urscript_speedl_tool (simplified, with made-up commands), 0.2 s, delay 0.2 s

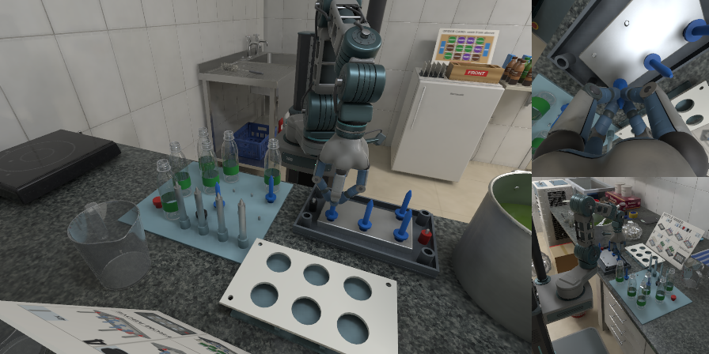R 171 380 502, -3 100 -4, -33 -4 -94, 6, tips 0 -11 157, 12 0 156, 0 13 157, -13 0 157. Base. Camera 484, 1 55 84, 100 -1 0

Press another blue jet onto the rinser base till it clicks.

speedl(in_tool([-0.001, -0.004, 0.001, 0.00, 0.00, 0.00]), a=5)
rq_move(232)
set_thumb([0.000, -0.021, 0.002])
set_index([0.020, 0.000, 0.002])
set_middle([0.000, 0.024, 0.002])
set_ring([-0.020, 0.000, 0.002])
set_base([0.000, 0.000, 0.00])
